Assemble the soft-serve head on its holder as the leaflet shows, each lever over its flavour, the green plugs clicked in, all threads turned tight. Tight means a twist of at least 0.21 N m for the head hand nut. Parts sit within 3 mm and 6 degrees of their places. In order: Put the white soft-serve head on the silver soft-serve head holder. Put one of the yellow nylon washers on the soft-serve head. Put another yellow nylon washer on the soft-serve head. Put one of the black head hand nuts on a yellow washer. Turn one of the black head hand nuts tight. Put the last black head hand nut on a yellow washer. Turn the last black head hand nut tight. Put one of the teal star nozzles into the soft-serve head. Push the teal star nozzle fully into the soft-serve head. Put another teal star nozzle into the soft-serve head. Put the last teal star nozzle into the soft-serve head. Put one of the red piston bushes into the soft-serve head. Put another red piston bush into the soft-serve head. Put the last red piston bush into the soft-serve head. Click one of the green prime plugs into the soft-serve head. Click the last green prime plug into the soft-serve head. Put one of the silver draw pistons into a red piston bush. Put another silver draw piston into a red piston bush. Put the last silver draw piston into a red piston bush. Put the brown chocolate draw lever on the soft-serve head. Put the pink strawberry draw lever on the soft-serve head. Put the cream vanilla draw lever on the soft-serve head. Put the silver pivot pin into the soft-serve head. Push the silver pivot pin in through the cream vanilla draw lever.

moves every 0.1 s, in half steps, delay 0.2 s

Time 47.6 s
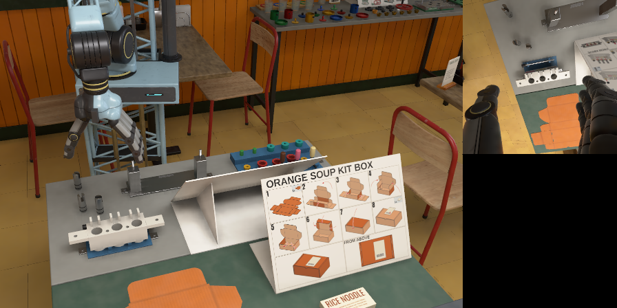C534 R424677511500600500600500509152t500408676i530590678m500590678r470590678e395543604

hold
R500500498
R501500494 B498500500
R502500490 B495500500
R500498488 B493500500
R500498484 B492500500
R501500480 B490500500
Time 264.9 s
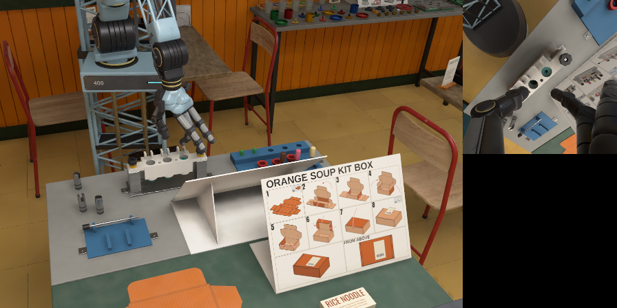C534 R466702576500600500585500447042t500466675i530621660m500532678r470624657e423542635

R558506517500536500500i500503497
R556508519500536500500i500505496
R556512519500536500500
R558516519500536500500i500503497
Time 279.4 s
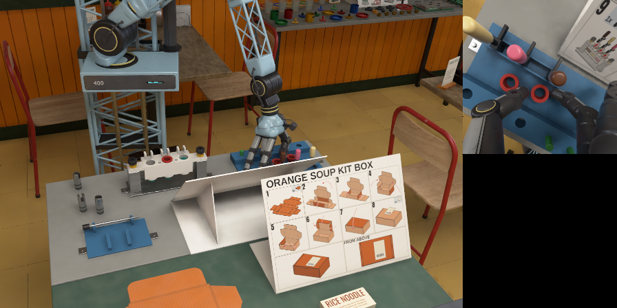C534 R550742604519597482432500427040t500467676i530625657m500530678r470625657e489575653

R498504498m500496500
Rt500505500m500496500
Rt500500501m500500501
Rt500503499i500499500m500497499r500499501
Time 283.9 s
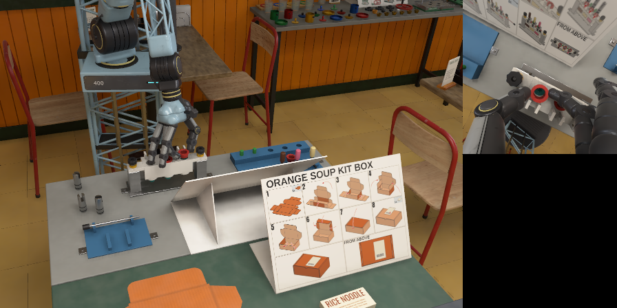C534 R469718578518597482429500430032t500471676i530607670m500526678r470607670e432546632

R500500500t500504499m500493498r500499501
Ri500499501r500498501
Ri500498501r500497502
Ri500497501
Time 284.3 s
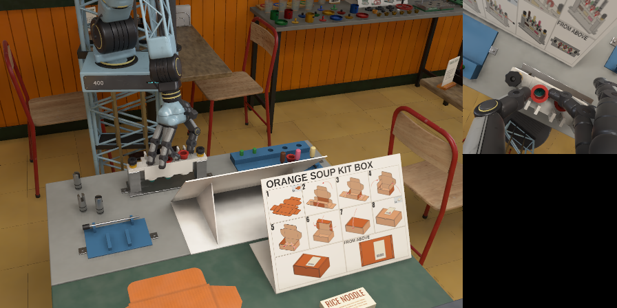C534 R469719578518597482429500430032t500471675i530607670m500526678r470607670e431546632

hold
hold
Rt500502500m500496499r500499500
Rt500501500m500499500r500500499
Rt500499500m500501500r500501500
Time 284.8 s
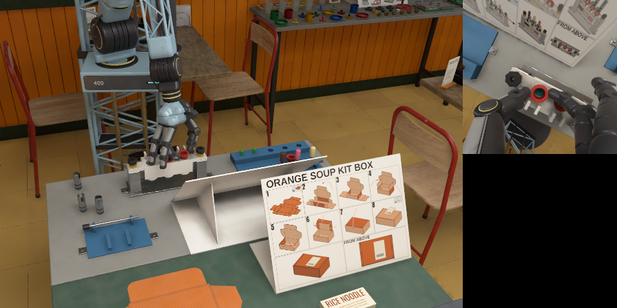C534 R469719578518597482429500430032t500470676i530603671m500525678r470604672e431546632

hold
Rt500499500m500501500
Rt500498500m500501500r500499500
Rt500497500m500502500
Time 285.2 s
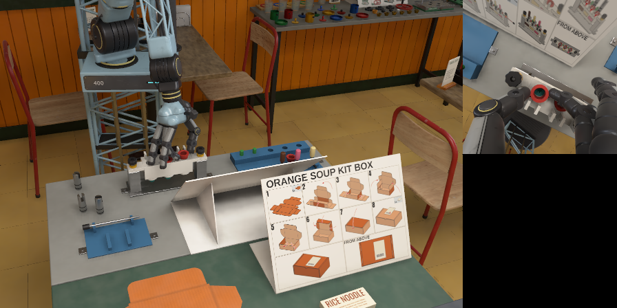C534 R469719578518597482429500430034t500469676i530603671m500527678r470606671e431546632

Rt500497500
hold
Ri500507496m500502500r500507496
Rt500501500i500511493r500513492
Rt500501500i500512492r500514490
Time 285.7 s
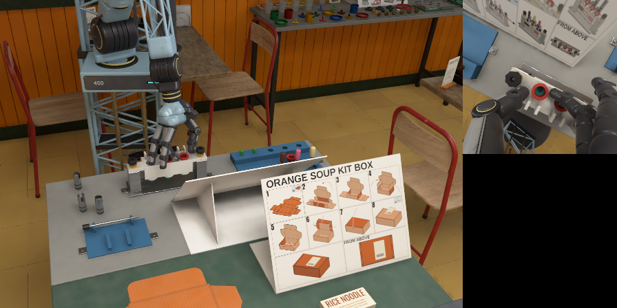C534 R469719578518597482429500430039t500467676i530604671m500529678r470605671e431546632

Ri500510493r500510493
Rr500504496
Ri500505497r500505496
Rr500505496
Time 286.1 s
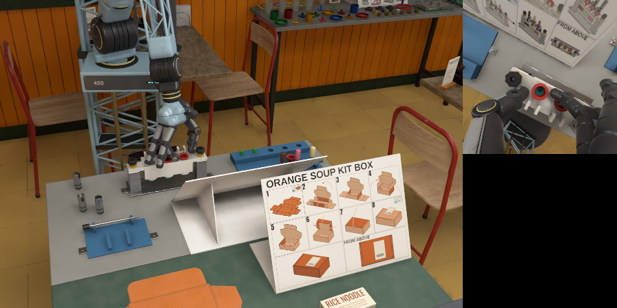C534 R469719578518597482429500430040t500467676i530617663m500530678r470617664e431546632

hold
hold
hold
hold
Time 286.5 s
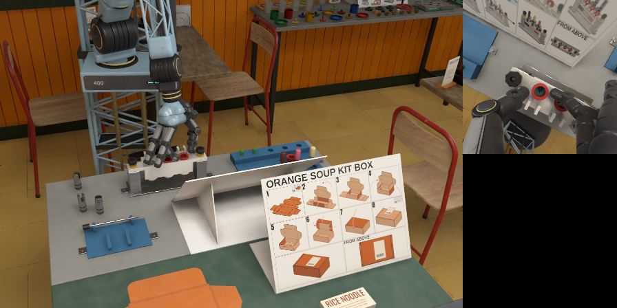C534 R469719578518597482429500430040t500467676i530621660m500530678r470622660e431546632

R500480500502502500500
R500464500t500501500i500504496m500498500r500503497
R502462500506504503500t500505500m500495500
R502474498509508505500t500508500m500491500
R505478497509512505500t500511500m500489500e527498533
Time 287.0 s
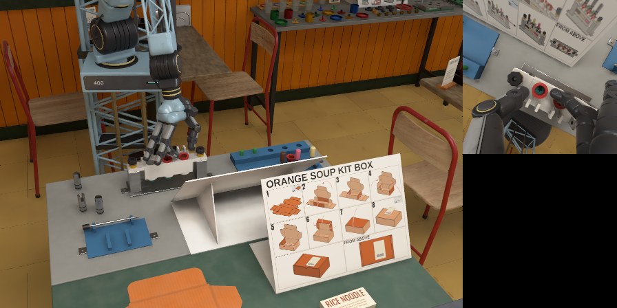C534 R469714579518597482428501431039t500468676i530622659m500530678r470622659e433544640

R502480498511514508500t500512500m500489500e523500524
R498484498515516510500t500502500m500498500e536508518
R500494498518520515500t500504499i500497502m500494498r500501499e549516512
R505506497518522515500t500501500i500500501m500498500r500503497
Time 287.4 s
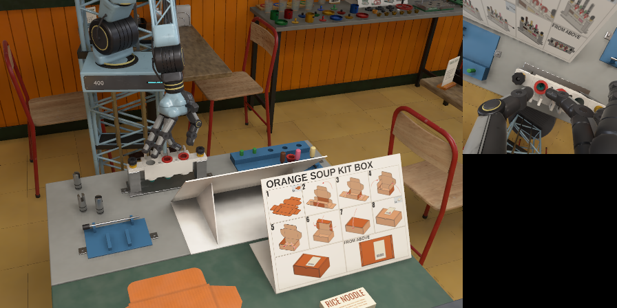C534 R469709578512599489422502438016t500479676i530625657m500518678r470622660e439544645

R503518496514520514500t500504500m500496500
R500530498509512509500t500504501
R502532500t500499500m500499500
R500520500502500500500t500503499i500498502m500495498r500503498
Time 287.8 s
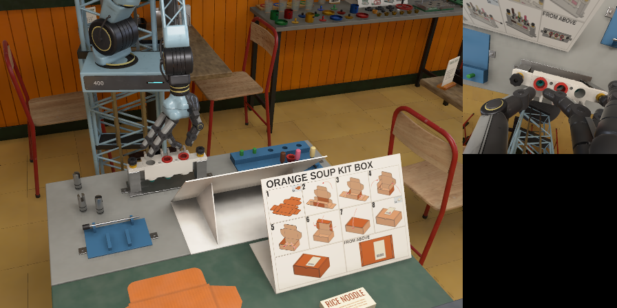C534 R469711578501600499413500450011t500481676i530625657m500515678r470621660e450549643

R498506500t500502500i500500499m500499500r500504497
Rt500503499i500499500m500497499r500503497
Rt500505498i500496504m500495498r500498501
Rt500499500i500499501m500502501
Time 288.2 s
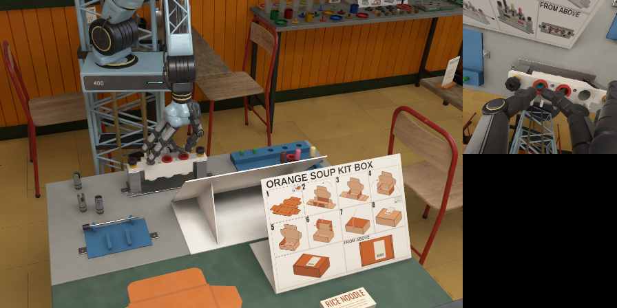C534 R469715578500600501413500451006t500483675i530623658m500512677r470624658e451550641

Rt500499501i500501499m500501501r500503497
Rt500501500i500500499m500498500r500505496
Rt500505498i500499501m500491496r500501499
R498502500t500500501i500505496m500502501r500505496
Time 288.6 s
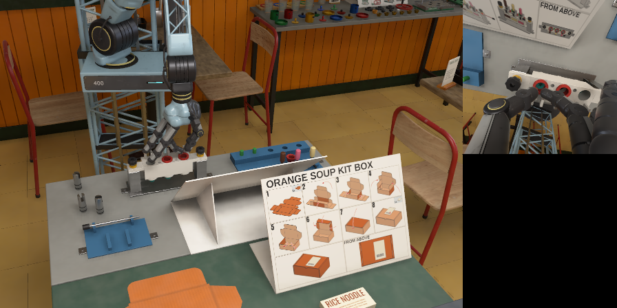C534 R469715578500600501413500451005t500484675i530619662m500512677r470618663e451550641

R498508500i500505496r500504496
R500512500i500505496
R500512500i500503497
R500510500i500502498
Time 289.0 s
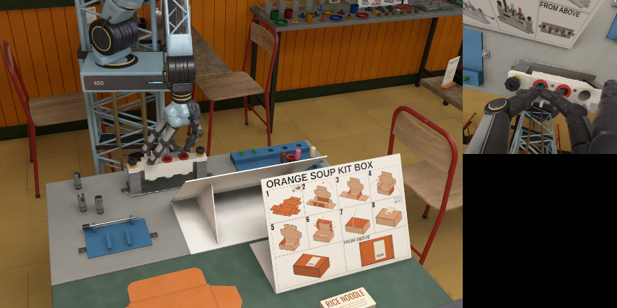C534 R469716578500600501413500451004t500485676i530622660m500512678r470623659e452551640

R498510500i500503497
R498512500i500504496
R500500500
Rm500502501
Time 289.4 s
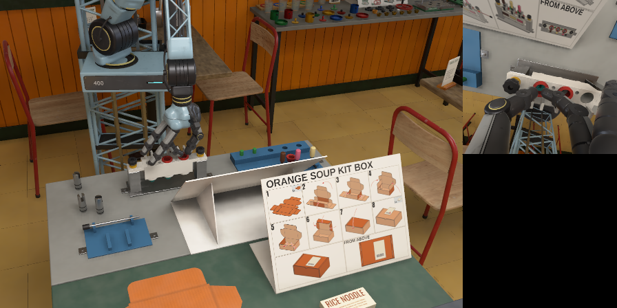C534 R470718578500600501413500451005t500484676i530622660m500512678r470624657e453552639

Ri500504496
R498500500m500501500
hold
Ri500505496
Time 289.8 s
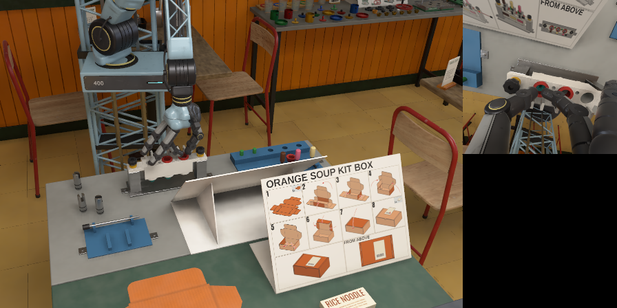C534 R469717578500600501413500451005t500484676i530622660m500513678r470624657e453552639

hold
R500498500i500503497m500502500
R500482500
R504460503t500499499i500499500
R527448510498502500500t500495499m500504500
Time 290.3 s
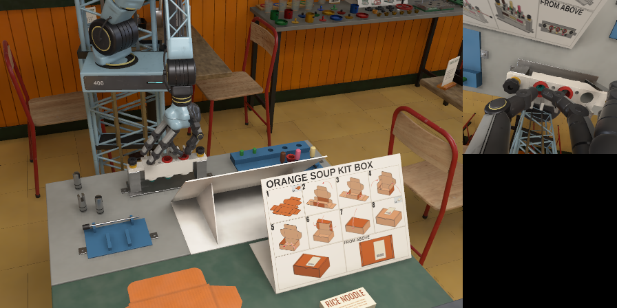C534 R469717578500600501413500451006t500484676i530625656m500514678r470624657e452551640

R555450521496502499500t500492500m500507500
R581474529496500499500t500489500i500501500m500510500
R592500532496500497500t500488500i500500501m500511500
R596516533496502497500t500489500i500500501m500511500
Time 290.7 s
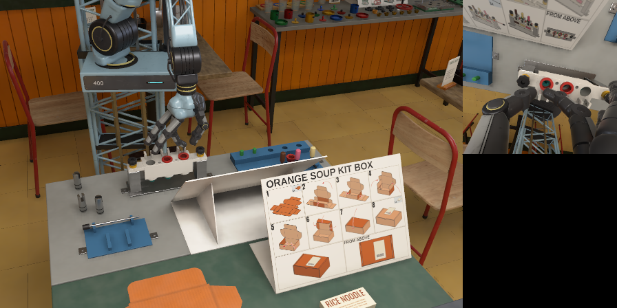C534 R477707581501600499412500452016t500479676i530624657m500519678r470624657e451547650

R596516533496502497500t500492500
R596514535494502497500
R596514535494502497500
R598516533494502497500
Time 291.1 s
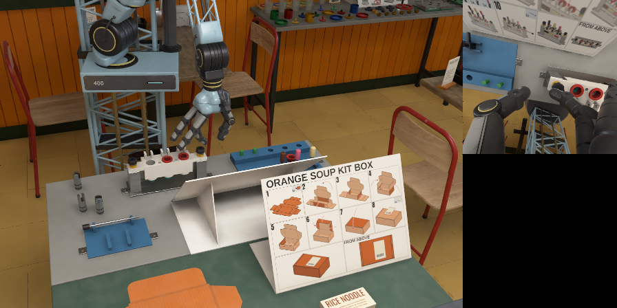C534 R498710588502600496412499453039t500468676i530624658m500530678r470624657e461551656

R598516533495500495500
R596516533497500495500
R594514533496502497500
R596514533494502497500
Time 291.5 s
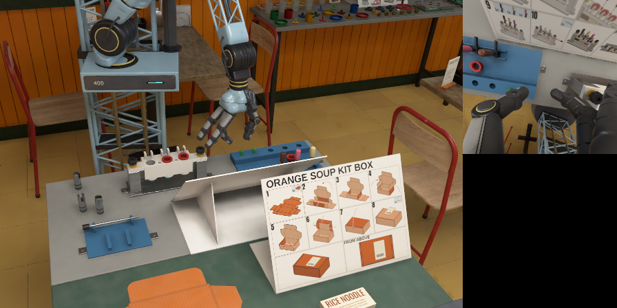C534 R519713596504600492411499454042t500466676i530623658m500531678r470624657e472557662

R596514535495502495500e548534542
R594514535495500495500
R596516535495500495500
R594524533494502497500
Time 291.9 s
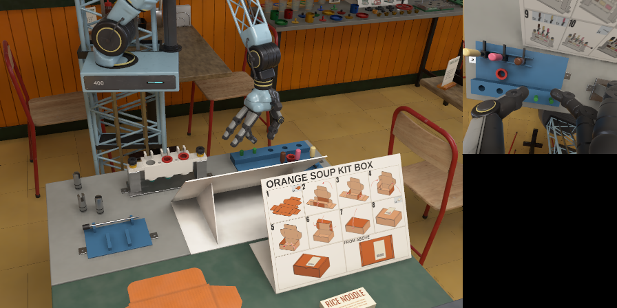C534 R540716603505599488411499455042t500466676i530623658m500531678r470624657e483565671

R586536530496502497500
R567552523496500497500
R544564515497500495500
R521558507
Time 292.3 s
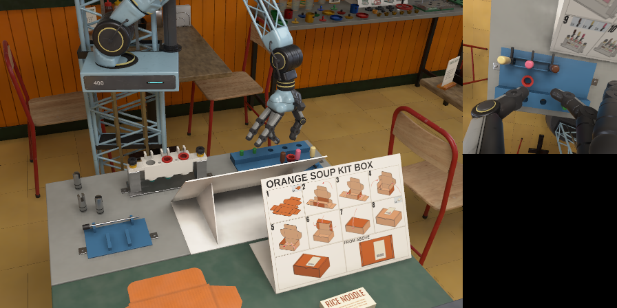C534 R560723610506599485410499456042t500466676i530623658m500531678r470624657e494576677

R506544503
R500526500
R498512500
hold
